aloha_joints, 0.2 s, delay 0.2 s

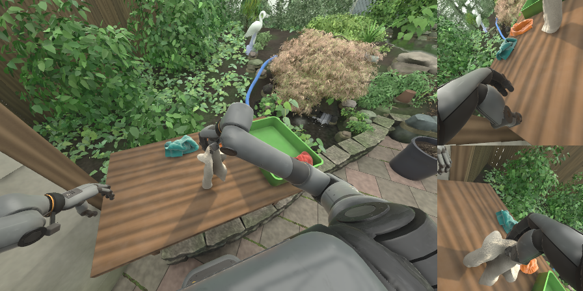R joints 20 43 -27 136 37 -88 31, 489 -118 250, 0 0 -100, 89 45 0, 2, tips 14 40 122, 24 57 124, 6 61 125, -13 55 122. L joints 104 95 -147 123 71 -4 12, 472 321 123, 0 0 -100, -76 65 0, 50, tips 17 -13 123, 27 -80 125, 6 -80 125, -16 -80 121. Torso joints 707. Base. Camera 125 -26 681, 64 -23 -73, -33 -94 0
[1.815, 1.654, -2.561, 2.150, 1.235, -0.062, 0.206, 0.52, 0.017, -0.013, 0.123, 0.027, -0.080, 0.125, 0.006, -0.080, 0.125, -0.016, -0.080, 0.121, 0.350, 0.756, -0.470, 2.375, 0.643, -1.528, 0.538, 0.03, 0.014, 0.040, 0.122, 0.024, 0.057, 0.124, 0.006, 0.061, 0.125, -0.013, 0.055, 0.122, 0.707, 0.000, 0.000, 0.000]

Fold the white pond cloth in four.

[1.816, 1.653, -2.562, 2.150, 1.235, -0.062, 0.206, 0.52, 0.017, -0.013, 0.123, 0.027, -0.080, 0.125, 0.006, -0.080, 0.124, -0.015, -0.080, 0.121, 0.319, 0.833, -0.290, 2.349, 0.949, -1.470, 0.223, 0.00, 0.020, 0.061, 0.113, 0.024, 0.047, 0.120, 0.006, 0.052, 0.121, -0.013, 0.054, 0.121, 0.707, 0.000, 0.000, 0.000]
